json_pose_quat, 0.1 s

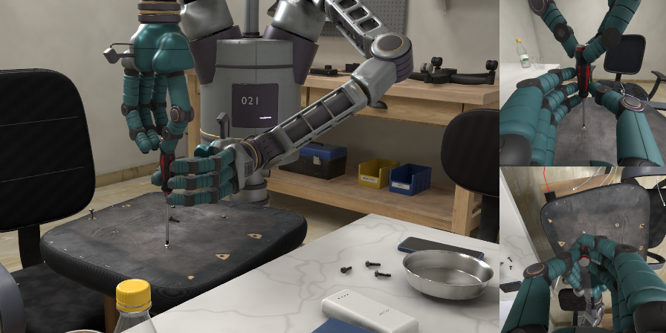R 846 -255 208, 0 0 -100, -79 -62 0, 19, tips 0 -21 231, 37 6 232, 0 27 235, -37 20 234. L 828 -239 115, 75 -67 -1, -67 -75 0, 18, tips 0 26 232, 37 -26 234, 0 -20 235, -37 -14 234. Camera 2074 -178 461, -97 8 -25, 8 100 1
{"right": {"position": [0.846, -0.255, 0.208], "rotation": [0.001, 0.899, -0.437, 0.000], "gripper": 0.019, "thumb": [0.000, -0.021, 0.231], "index": [0.037, 0.006, 0.232], "middle": [0.000, 0.027, 0.235], "ring": [-0.037, 0.020, 0.234]}, "left": {"position": [0.828, -0.239, 0.115], "rotation": [0.251, 0.663, -0.254, 0.658], "gripper": 0.018, "thumb": [0.000, 0.026, 0.232], "index": [0.037, -0.026, 0.234], "middle": [0.000, -0.020, 0.235], "ring": [-0.037, -0.014, 0.234]}}

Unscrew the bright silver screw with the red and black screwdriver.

{"right": {"position": [0.849, -0.249, 0.205], "rotation": [-0.003, 0.977, -0.211, 0.001], "gripper": 0.004, "thumb": [0.000, -0.013, 0.228], "middle": [0.000, 0.019, 0.233], "ring": [-0.037, 0.014, 0.232]}, "left": {"position": [0.827, -0.239, 0.115], "gripper": 0.003, "thumb": [0.000, 0.021, 0.230], "index": [0.037, -0.024, 0.233], "middle": [0.000, -0.019, 0.235], "ring": [-0.037, -0.012, 0.234]}}
